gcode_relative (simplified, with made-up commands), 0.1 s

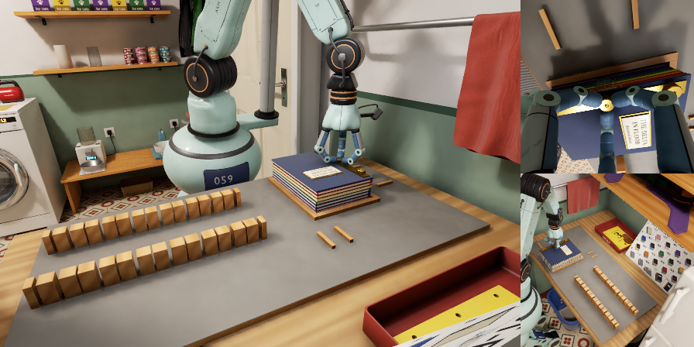R 305 219 74, 0 0 -100, 73 -68 0, 14, tips 0 -16 132, 13 7 132, -13 7 132. Base. Camera 884 -243 363, -84 36 -40, 41 91 -4

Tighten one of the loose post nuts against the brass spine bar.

G91 G1 X0.0 Y0.0 Z0.0 A0.1 B0.0 C-12.7 S0.5
